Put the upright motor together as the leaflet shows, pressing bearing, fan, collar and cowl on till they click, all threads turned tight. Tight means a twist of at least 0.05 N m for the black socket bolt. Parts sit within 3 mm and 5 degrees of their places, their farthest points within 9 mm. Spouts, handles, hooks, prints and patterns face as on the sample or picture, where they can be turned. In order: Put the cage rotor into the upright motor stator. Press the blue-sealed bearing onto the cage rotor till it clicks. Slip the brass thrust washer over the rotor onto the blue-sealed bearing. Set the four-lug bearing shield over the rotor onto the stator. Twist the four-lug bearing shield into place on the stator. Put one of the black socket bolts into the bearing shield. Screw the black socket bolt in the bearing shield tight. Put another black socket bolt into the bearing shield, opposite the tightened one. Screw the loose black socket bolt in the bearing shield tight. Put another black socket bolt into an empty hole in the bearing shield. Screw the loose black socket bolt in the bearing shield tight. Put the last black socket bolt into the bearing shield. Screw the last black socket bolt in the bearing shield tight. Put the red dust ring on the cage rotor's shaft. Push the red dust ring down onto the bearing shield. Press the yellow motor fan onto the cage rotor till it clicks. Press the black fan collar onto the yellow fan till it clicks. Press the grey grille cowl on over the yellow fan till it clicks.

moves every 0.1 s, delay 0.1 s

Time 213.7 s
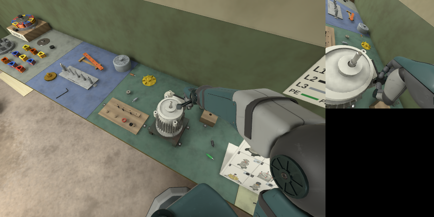C558 R530647348500600499489501599005t514532607i518560608m507544574e544537253 E558558

R493500491
R499500485t505502498
R506500488t502501499
R509500495499502500500
R510501498499502500500t499500500
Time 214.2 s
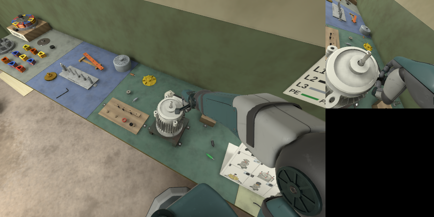C558 R528646344500600501488499599005t519534606i518564609m507544574e544535250 E558558

R510501499500502500500i500496498
R506501503t499499500i501495498
R501500508
R499500507i500498500
Ri500501501
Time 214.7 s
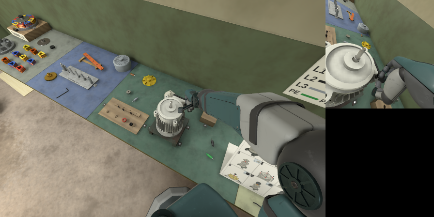C558 R531647345500600500490500600004t518533606i518560607m507544574e545536251 E558558

hold
Ri500501500
hold
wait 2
R500500505
R499500509
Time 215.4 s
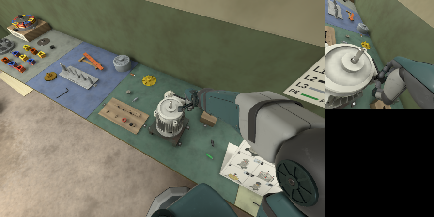C558 R531647346500600500490500600005t518533606i518561608m507544574e545536252 E558558

R496500507500499500500
R493499502500498500500
R490499500500498500500t501501500
R489500498500498500500t503501500
R492500491t506501500
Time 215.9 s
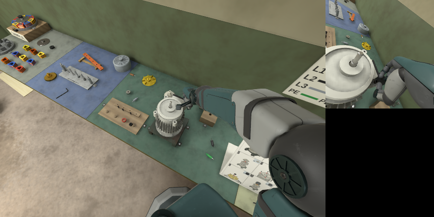C558 R529647348500600500488500599005t513532607i518561608m507544574e543537253 E558558

R498500485t506502499
R506500487500501500500
R510501494500502500500
R512502499
R511502500499502500500t499500500i500496499
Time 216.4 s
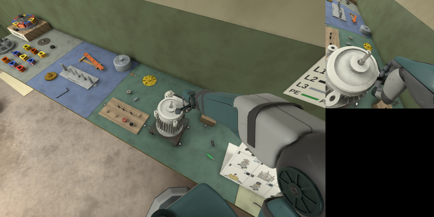C558 R529646344500600500488500599006t519533606i518564608m507544574e544535250 E558558

R506502507i500496500
R500500516t498500500i500496499
R495500514i500499500
R493500505501499500500i500501500
R491499500501498500500
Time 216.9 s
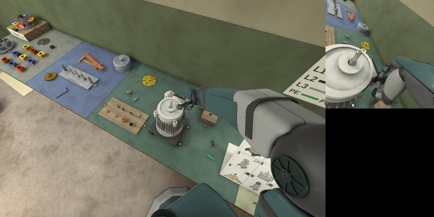C558 R531647348500600499490501599005t516532607i518560608m507544574e544537253 E558558

R489500498500498500500t504501499
R492500490
R497500484t508502498
R505500487t503501499
R510501494500501500500
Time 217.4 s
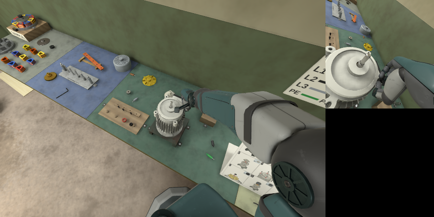C558 R528647344500600500488500599004t517534605i518561608m507544574e544535251 E558558

R512501498500502500500t502499501
R511501501500502500500t499499501i500495499
R506500508
R500500516i500496498
R495500513i500499499
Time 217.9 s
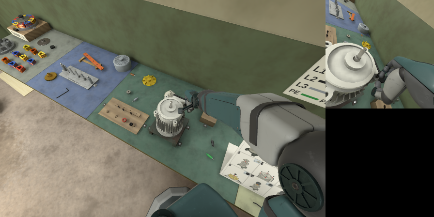C558 R531647345500600500490500599005t519532606i518561608m507544574e544536251 E558558

R493500505500499500500i500501500
R491499500500498500500t501502499
R490500499500498500500
R494500492t503503498
R500500485
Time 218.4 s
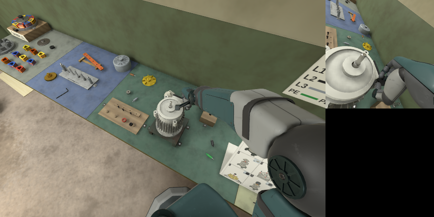C558 R528647348500600500488500599007t516531608i518561608m507544574e543537253 E558558

R505500487500501500500t501502499
R508500494
R510501498500502500500t499500500i500496499
R510501500500502500500t499499501
R506501503i501495498
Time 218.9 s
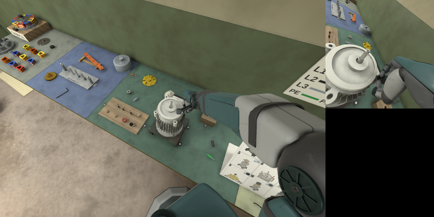C558 R530647344500600500489500599005t518534606i518564609m507544574e544535250 E558558

R501501508i501496498
R499500507i500498499
Ri499501501
hold
hold
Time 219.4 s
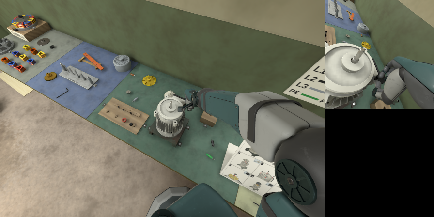C558 R531647346500600500490500599004t517533607i518560607m507544574e544536252 E558558

hold
hold
hold
R500500505
R499499509
R496499506
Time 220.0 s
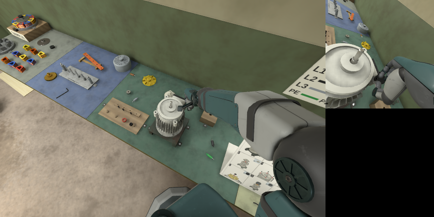C558 R531647347500600500490500599004t517533607i518561608m507544574e544536252 E558558

R493499501500499500500
R491500499500498500500t502501499
R490500498500498500500
R493500492t505502498
R500500486
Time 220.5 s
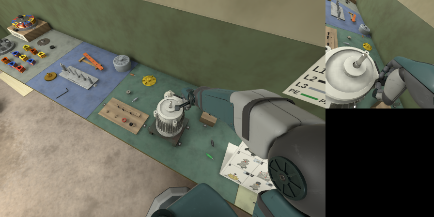C558 R528647347500600500488500599006t517532607i518561608m507544574e543537253 E558558

R506500488
R508500495500501500500
R510501499499502500500t499500500i501497498
R510501501500502500500t499499501i501496498
R505500508i501496498
